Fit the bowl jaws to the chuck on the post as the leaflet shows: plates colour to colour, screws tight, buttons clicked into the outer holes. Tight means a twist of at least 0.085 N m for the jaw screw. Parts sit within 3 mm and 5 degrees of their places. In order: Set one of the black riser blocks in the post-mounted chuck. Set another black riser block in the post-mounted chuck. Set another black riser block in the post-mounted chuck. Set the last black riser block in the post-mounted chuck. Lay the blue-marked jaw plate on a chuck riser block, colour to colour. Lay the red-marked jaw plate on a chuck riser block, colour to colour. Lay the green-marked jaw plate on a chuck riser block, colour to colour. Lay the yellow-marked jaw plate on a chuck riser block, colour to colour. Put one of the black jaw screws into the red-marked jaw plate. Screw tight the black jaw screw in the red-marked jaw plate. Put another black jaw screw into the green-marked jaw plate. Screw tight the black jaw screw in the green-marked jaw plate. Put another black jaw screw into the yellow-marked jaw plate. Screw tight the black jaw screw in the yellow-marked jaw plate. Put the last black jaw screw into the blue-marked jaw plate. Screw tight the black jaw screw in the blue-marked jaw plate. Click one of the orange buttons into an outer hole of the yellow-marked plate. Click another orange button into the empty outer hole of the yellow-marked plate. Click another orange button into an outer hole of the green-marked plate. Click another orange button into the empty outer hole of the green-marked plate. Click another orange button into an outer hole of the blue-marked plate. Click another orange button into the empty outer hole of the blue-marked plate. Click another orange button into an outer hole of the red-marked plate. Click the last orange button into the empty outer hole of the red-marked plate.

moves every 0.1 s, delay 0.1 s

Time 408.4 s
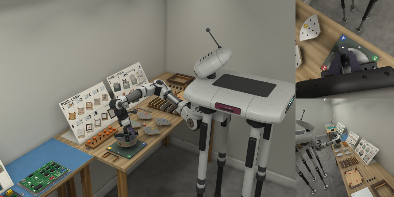C527 R472779679540591506518499402024e512728738

hold
R499499500
R496491500
R492480499
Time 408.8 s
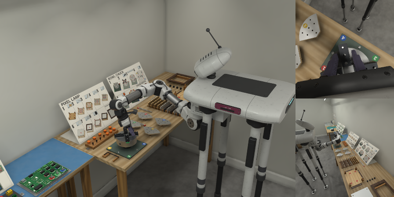C527 R472779679540591506518499402038e512728738

R488470499
R487464501501501501504
R493467507501503502500
R501473515502505503511e515482504
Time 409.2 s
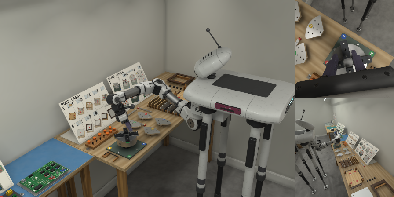C527 R467766679539592506517499402038e511722735

R513482525502508504500
R522489531503510506508
R529496538503512507500
R533499543503513508508e558493531
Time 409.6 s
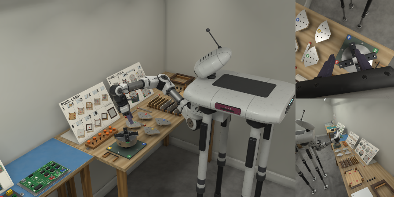C527 R473760690533594505505504400057e526717744

R536500545503514508500
R537500544503514508509
R536500544502514508500
R536500545502514508508e567506515
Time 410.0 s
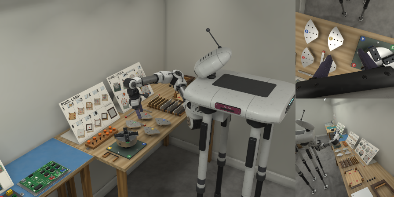C527 R488760708523597504485507401074e553718755

R536500545502514507500e567507510
R536500544501514507508
R536501544501515507500
R536503544501515507507e565511495
